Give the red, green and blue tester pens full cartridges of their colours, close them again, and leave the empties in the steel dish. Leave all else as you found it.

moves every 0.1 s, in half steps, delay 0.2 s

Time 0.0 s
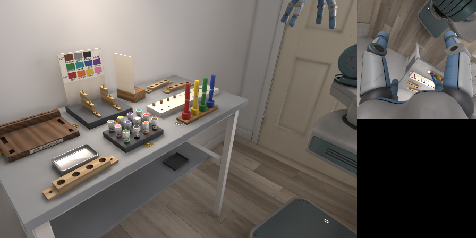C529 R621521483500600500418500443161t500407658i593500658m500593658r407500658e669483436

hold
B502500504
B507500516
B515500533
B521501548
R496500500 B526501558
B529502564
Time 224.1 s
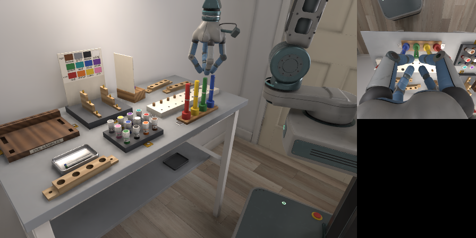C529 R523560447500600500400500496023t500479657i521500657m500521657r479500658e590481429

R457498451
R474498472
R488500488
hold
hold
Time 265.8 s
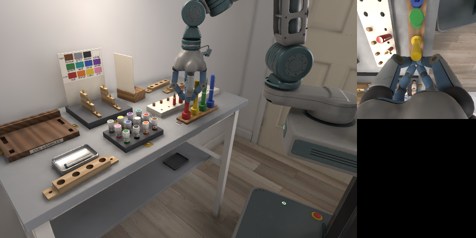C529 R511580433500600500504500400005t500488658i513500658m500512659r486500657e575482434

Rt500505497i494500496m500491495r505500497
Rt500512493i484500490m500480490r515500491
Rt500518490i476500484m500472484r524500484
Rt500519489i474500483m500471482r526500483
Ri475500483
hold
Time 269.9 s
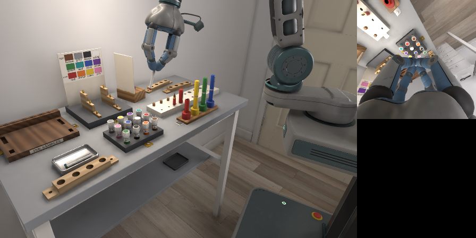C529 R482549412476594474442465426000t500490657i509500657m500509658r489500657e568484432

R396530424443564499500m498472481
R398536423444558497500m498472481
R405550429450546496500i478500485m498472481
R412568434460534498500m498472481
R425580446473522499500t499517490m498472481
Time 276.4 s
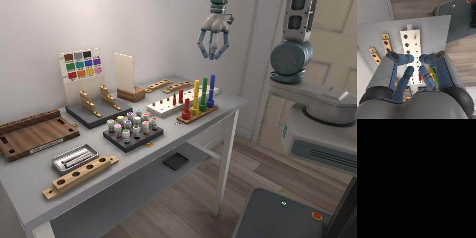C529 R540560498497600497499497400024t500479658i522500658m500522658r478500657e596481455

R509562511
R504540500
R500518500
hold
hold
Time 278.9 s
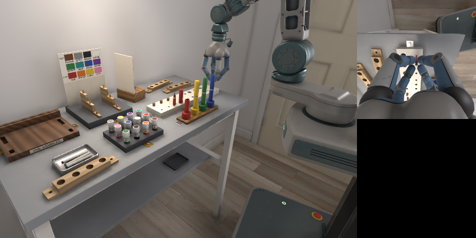C529 R543584501499600500504500400011t500485658i516500658m500515658r483500658e591482461

Rt500501499i494500499m500499499r506500499
Rt500500499i493500499r501500499
Rt500508496i492500495m500489494r509500495
Rt500513493i485500490m500481490r517500490
Rt500516491i479500486m500475486r524500485
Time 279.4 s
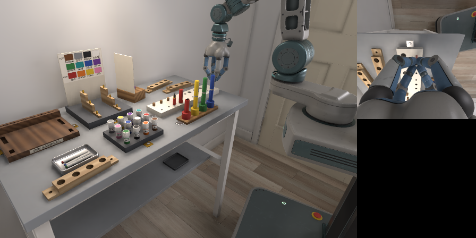C529 R543584501499600500504500400006t500488658i511500659m500513658r488500659e591482461

Ri480500487m500476486r523500486
Rt500515492
hold
hold
R500482500
R500464500
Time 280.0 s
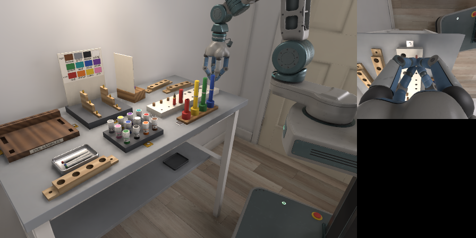C529 R543584501499600500504500400001t500491657i509500657m500511658r489500658e591482461

R500458500
R500458500
R500438500
R498420496
R484426479
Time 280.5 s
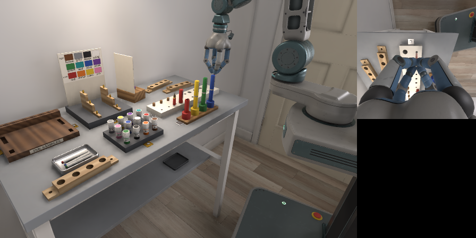C529 R543574501499600500504500400001t500491657i509500657m500511658r489500658e594481459

R464444459
R445470435
R430490417
R424500407i481500488m499477486r523500485
R421502406m499477486
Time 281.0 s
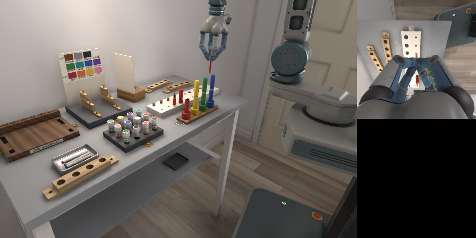C529 R532559488499600500504500400001t500491657i509500657m500511658r489500658e594481451

R421502406m498477486
R421500406m498477486r523500486
R423500405m498477486e441504465
R427500404m498477486
R443502396m498477485
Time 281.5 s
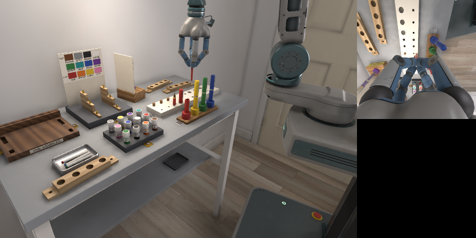C529 R513560464500600500504500400001t500491657i509500657m500511658r489500658e583482445

R468502394t499514492m498477485
R508500409t499514492m498477485
R540504432t499514492m498477485
R541512460t499514492m498477486
R526520480t499514492m498477486
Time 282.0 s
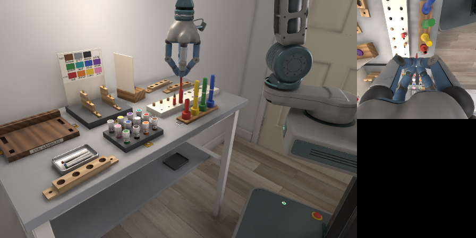C529 R506560438500600500504501400001t500491657i509500657m500511658r489500658e576482435

R509516491t499514492m498477486
R504506498t499514492m498477486
Rt499514492m498477485r523501485
Rt499514492m498477485r523501485
Rt499514492m497477485r523501485
Rt499514492m497477486r523501485
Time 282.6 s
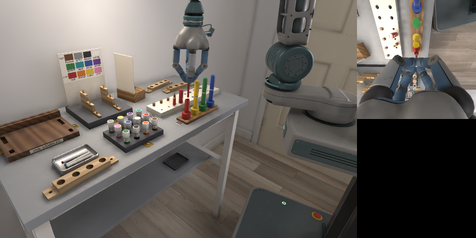C529 R511563434499600500504500400001t500491657i509500657m500511658r489500658e581481433

Rt499514492m497477486r523501485
Rt499514493i481501489m497477486
Rt499514492m497477485r523501485
Rt499514492i481501488m497477485r523501485
Rt499514492i481501488m497477486r523501485
Rt499514492i481501488m497477486r523501485
Rt499514492i481501488m497477486r523501485
R499508498t499514492i481501488m497477486r524501485
R498518496t499514492i481501488m497477486r524501485
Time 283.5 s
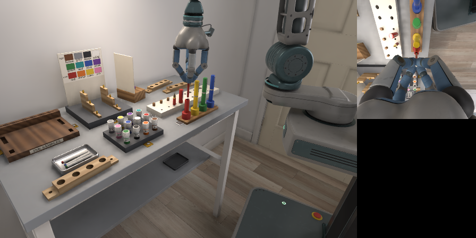C529 R511563434499600500504500400001t500491658i509500657m500511658r489500658e581481433

R498522496t499514492i481501488m497477486r524501485
R500522500t499514492i481501488m497477486r524501485
R501530502t499514492i482501488m497477485r524501485
R501538502t499514493i482501489m497477486r524501485
R503546501t499514493i482501489m497477486r524501485
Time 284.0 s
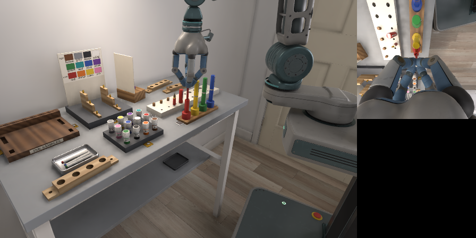C529 R511568433500600500504500400001t500491658i509500657m500511658r489500658e580481433

R501546502t499514492i482501489m497477486r524501485
R501538502t499514492i482501489m497477486r524501485
R502530499t499514492i482501489m496477486r524501485
R502520499t499514492i482501489m496477486r524501485
Rt499514492i482501489m496477486r524501485
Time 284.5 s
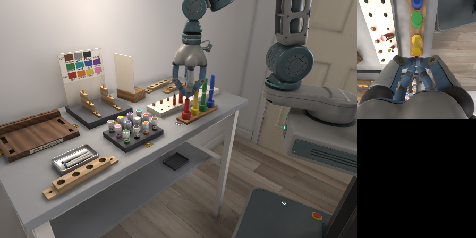C529 R511576433499600500504500400001t500491658i509500657m500511658r489500658e577482433

R501508502t499514492i482501489m496477486r524501485
Rt499514492i482501489m496477485r524501484
Rt499510494i487501492m497482490r518501489
Rt500504498i495500498m499494497r506500497
R500504500t500499500i501500500m500501500r499500500
Rt500497500i503500500m500503500r497500500
Rt500495500i505500500m500505500r495500500
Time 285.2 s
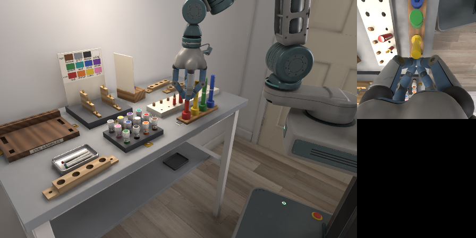C529 R511578433499600500504500400003t500490658i510500657m500511658r488500658e576482433

Rt500493499i507500499m500506499r494500499
Rt500495500i505500500m500504500r497500500
Rt500498500m500501500
Rr501500500
R501490502
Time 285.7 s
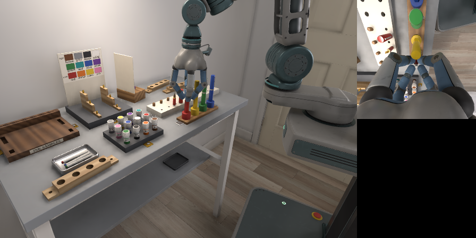C529 R511579433499600500504500400016t500483657i517500657m500518658r482500658e576482433

R501482502
hold
hold
R500500500
hold
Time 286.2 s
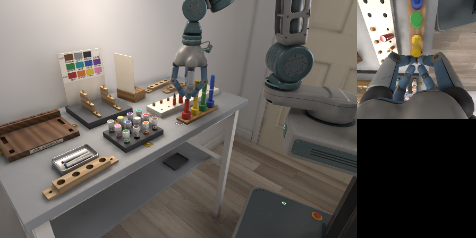C529 R511577434499600500504500400015t500483657i517500657m500517658r483500658e577482433

Rt500505500i495500500m500494499r505500500
hold
R500502500t500505500i495500500m500494500r505500500
Rt500505500i495500500m500495500r505500500
Rt500505500i495500500m500500499r506500500
Rt500506499i494500499m500500499r501500499
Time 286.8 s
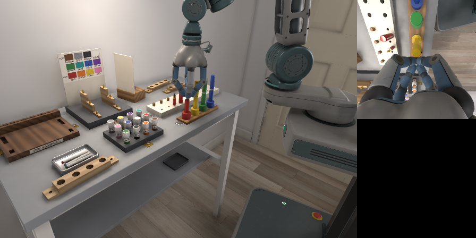C529 R511577433499600500504500400005t500488658i513500658m500512658r487500658e577482433

Rt500503498i497500498m500497498r503500498
Rt500508495i487500492m500485493r514500492
R500502500t500513492i480500487m500476487r523500486
R500502500t500513492r523500486
R500504500t500514491i480500487m500477485r523500485
R500510500t500515490i478500485m500474483r526500483
R502518499t500517489i475500483m500471480r528500480
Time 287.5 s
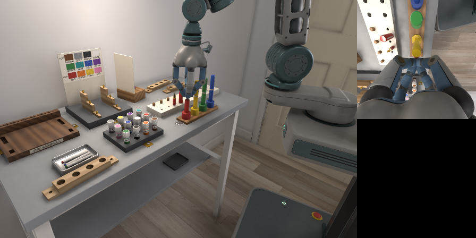C529 R511577433499600500504500400000t500492657i508500657m500510657r490500657e577482433

R502524499i474500482m500470479r530500479
R501526502
Rm499470479r529500480
R503516501t500518489i473500481m500471480
hold
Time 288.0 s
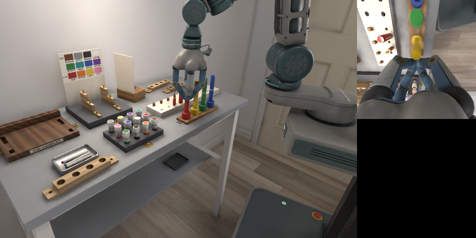C529 R511579433499600500504500400000t500493656i508500656m500510657r490500657e576482433

R502516499
Rt500513492i480500487m500477486r523500486
Rt500505498i493500496m500492496r508500496
Rt500499500i501500500m500501500r499500500
Rt500497500i503500500m500503500r497500500
Rt500495500i505500500m500505500r495500500
Rt500488500i512500500m500510499r490500499
Rt500486500i514500500m500511499r489500499
R500504500t500490501i510500501m500507500r489500500
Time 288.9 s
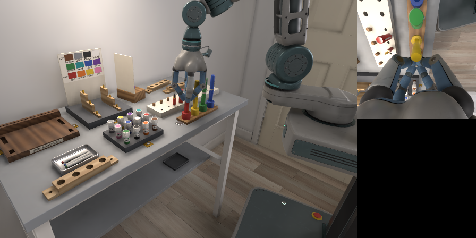C529 R511581433499600500504500400008t500488656i512500656m500515657r486500657e575482433

R500496500t500498501i503500501m500501501r496500501
R500476500i499500501r501500501
R498456501t500502500
R498438505m500499500
R493436514
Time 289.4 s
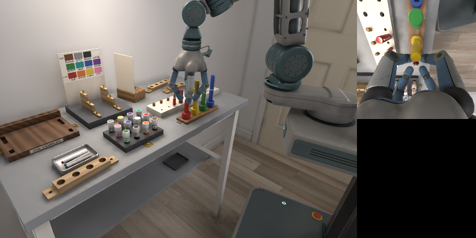C529 R511579433499600500504500400026t500477658i523500657m500522658r476500658e576482433

R479462536r501500500
R463496556
R455514566
R459520564
R470524546
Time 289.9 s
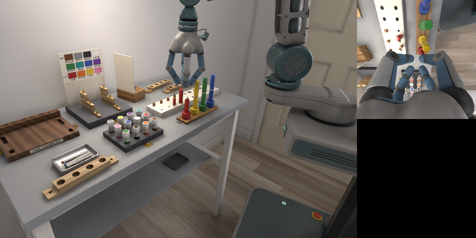C529 R506568440499600500504500400025t500478657i522500658m500522658r478500658e576482436

R482526528
R492516512
hold
hold
hold
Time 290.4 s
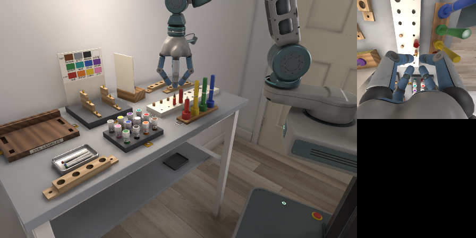C529 R499574451500600500504500400025t500478657i522500658m500522658r479500658e567485441

hold
R500502500
hold
hold
hold
R503516501
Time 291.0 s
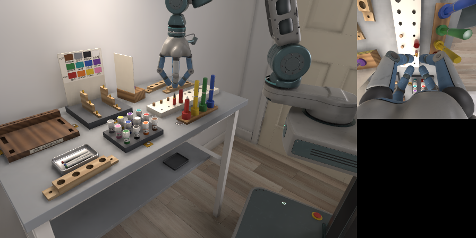C529 R499574451499600500504500400025t500478657i522500658m500522658r479500658e567485441

R503534503
R502548504
R501550502
R500544500
R501536497
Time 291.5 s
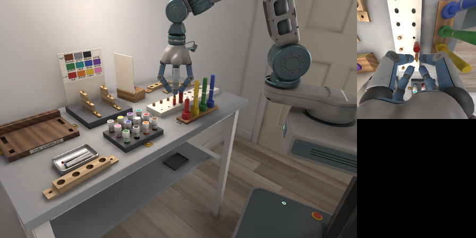C529 R500582452500600500504500400025t500478657i522500658m500522658r479500658e565486441

R502528499
R500520500
hold
R500502500
hold
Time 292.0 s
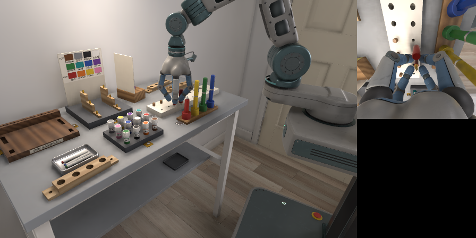C529 R500590452500600500504500400025t500478657i522500658m500522658r479500658e561488442

hold
Rt500505500i495500500m500494500r505500500
hold
Rt500505500i494500500m500494500r506500500
Rt500505500i494500500m500494500r506500500
Rt500505500i494500500m500494500r506500500
Rt500505500i494500500m500494500r506500500
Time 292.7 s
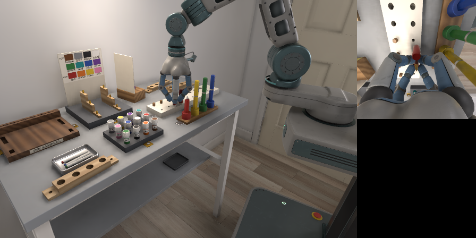C529 R500590452499600500504500400013t500484658i516500658m500516658r484500658e561488442

Rt500503498i496500497m500495497r505500497
Rt500507496i489500493m500488493r511500493
Rt500511493i482500489m500481488r518500489
Rt500511493i482500489m500481488r518500489
hold
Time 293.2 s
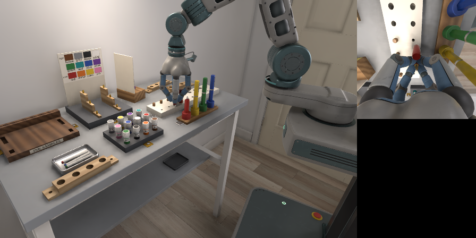C529 R499590452499600500504500400007t500487657i513500657m500512658r487500658e561488442

Rm500482489
Ri483500490
hold
hold
R500474500
R500446500
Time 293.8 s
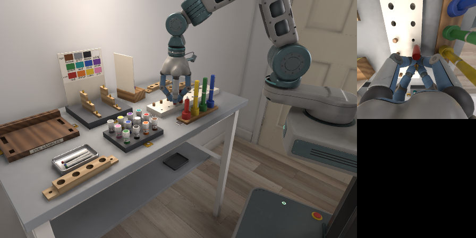C529 R500590452499600500504500400006t500487656i513500657m500512657r488500657e561488442

R502424499
R504414494
R513418475
R525432454
R537456440
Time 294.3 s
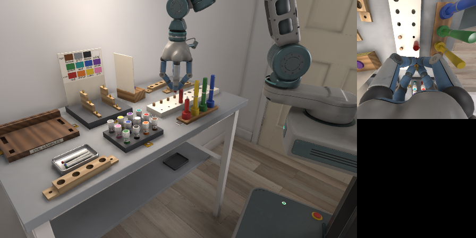C529 R500575451499600500504500400006t500487656i513500657m500512657r488500657e568485441

R539478435
R533490442e531494471
R528494455
R515498476
R506500493
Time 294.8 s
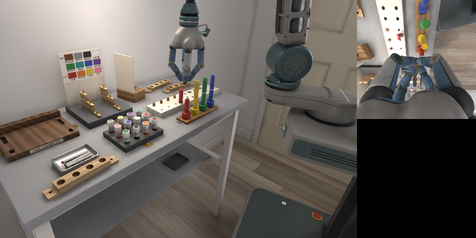C529 R509564436499600500504500400006t500487656i513500657m500512657r488500657e579481434

hold
hold
hold
Rt500510495
hold
hold
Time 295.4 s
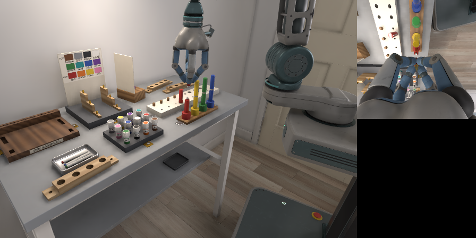C529 R511564433499600500504500400006t500487656i513500657m500512657r488500657e581481433

hold
R499518498
R497534497
R497536497
R500528500
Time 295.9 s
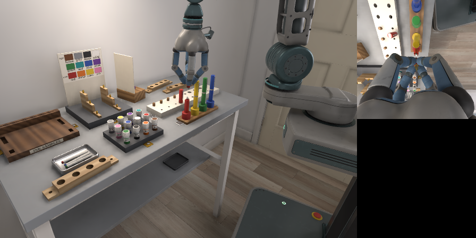C529 R510567433500600500504500400006t500487656i513500657m500512657r488500657e580481432

R502522499
R500518500
R500510500
hold
hold
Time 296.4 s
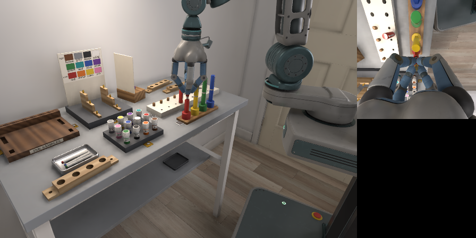C529 R510573433500600500504500400006t500487656i513500657m500512657r488500657e578482433

hold
R501510502
R501520502
R499516503
hold
hold
